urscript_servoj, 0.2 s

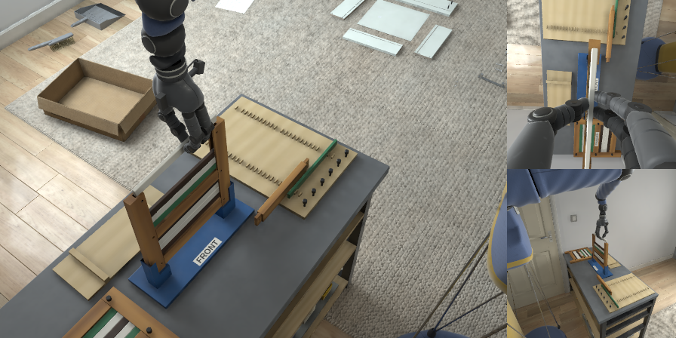R joints 101 9 -113 88 -69 15 -5, 785 115 377, -5 -2 -100, -99 13 4, 3, tips 0 -14 176, 15 11 178, -15 11 178. Torso joints 921. Base. Camera 262 712 1189, 33 -55 -76, -87 -49 -2
servoj([1.7697, 0.1640, -1.9704, 1.5277, -1.2093, 0.2543, -0.0800])
rq_move(250)
set_thumb([0.000, -0.014, 0.176])
set_index([0.015, 0.011, 0.178])
set_middle([-0.015, 0.011, 0.178])
set_torso([0.921])
set_base([0.000, 0.000, 0.0000])

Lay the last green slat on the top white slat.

servoj([1.7615, 0.1688, -1.9676, 1.5306, -1.1976, 0.2442, -0.0790])
rq_move(255)
set_thumb([0.000, 0.009, 0.165])
set_index([0.015, -0.005, 0.170])
set_middle([-0.015, -0.007, 0.170])
set_base([0.000, 0.000, -0.0001])
